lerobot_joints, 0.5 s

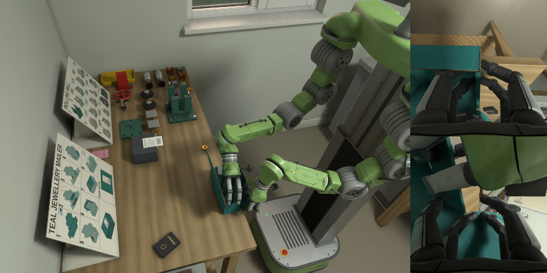R joints -13 -5 51 53 78 -91 -48, 544 102 963, 15 81 -57, 0 58 82, 68, tips 18 -74 147, 18 10 147, -18 9 147, -18 -10 147. L joints -16 -19 42 89 37 -118 -35, 479 95 894, 27 -3 -96, 1 100 -3, 0, tips 18 8 143, 18 -8 143, -18 -7 144, -18 9 143. Torso joints 771. Base. Camera 822 594 1893, -21 -66 -72, -96 26 4
{"right_j1.pos": -12.8, "right_j2.pos": -5.3, "right_j3.pos": 50.5, "right_j4.pos": 53.4, "right_j5.pos": 78.0, "right_j6.pos": -91.1, "right_j7.pos": -48.0, "right_grip.pos": 54, "right_thumb_x.pos": 18.0, "right_thumb_y.pos": -73.6, "right_thumb_z.pos": 146.8, "right_index_x.pos": 18.4, "right_index_y.pos": 10.5, "right_index_z.pos": 146.9, "right_middle_x.pos": -18.4, "right_middle_y.pos": 9.0, "right_middle_z.pos": 147.1, "right_ring_x.pos": -18.4, "right_ring_y.pos": -10.4, "right_ring_z.pos": 146.8, "left_j1.pos": -15.9, "left_j2.pos": -18.6, "left_j3.pos": 41.7, "left_j4.pos": 88.6, "left_j5.pos": 37.4, "left_j6.pos": -118.2, "left_j7.pos": -35.2, "left_grip.pos": 0, "left_thumb_x.pos": 18.0, "left_thumb_y.pos": 8.3, "left_thumb_z.pos": 142.9, "left_index_x.pos": 18.4, "left_index_y.pos": -7.7, "left_index_z.pos": 143.0, "left_middle_x.pos": -18.4, "left_middle_y.pos": -7.1, "left_middle_z.pos": 143.6, "left_ring_x.pos": -18.4, "left_ring_y.pos": 8.8, "left_ring_z.pos": 142.7, "t1.pos": 770.6, "forward.pos": 0.0, "left.pos": 0.0, "turn_left.pos": 0.0}

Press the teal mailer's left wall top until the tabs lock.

{"right_j1.pos": -12.8, "right_j2.pos": -5.2, "right_j3.pos": 50.5, "right_j4.pos": 53.4, "right_j5.pos": 78.0, "right_j6.pos": -91.1, "right_j7.pos": -48.0, "right_grip.pos": 14, "right_thumb_x.pos": 18.0, "right_thumb_y.pos": -51.6, "right_thumb_z.pos": 147.8, "right_index_x.pos": 18.4, "right_index_y.pos": -7.6, "right_index_z.pos": 139.6, "right_middle_x.pos": -18.4, "right_middle_y.pos": -8.6, "right_middle_z.pos": 139.0, "right_ring_x.pos": -18.4, "right_ring_y.pos": 7.2, "right_ring_z.pos": 139.3, "left_j1.pos": -15.9, "left_j2.pos": -18.5, "left_j3.pos": 41.3, "left_j4.pos": 88.6, "left_j5.pos": 37.0, "left_j6.pos": -117.6, "left_j7.pos": -35.6, "left_grip.pos": 0, "left_thumb_x.pos": 18.0, "left_thumb_y.pos": -12.4, "left_thumb_z.pos": 130.9, "left_index_x.pos": 18.4, "left_index_y.pos": 18.4, "left_index_z.pos": 128.8, "left_middle_x.pos": -18.4, "left_middle_y.pos": 25.1, "left_middle_z.pos": 123.2, "left_ring_x.pos": -18.4, "left_ring_y.pos": -24.0, "left_ring_z.pos": 120.7, "t1.pos": 770.4, "forward.pos": 0.1, "left.pos": 0.0, "turn_left.pos": 0.0}
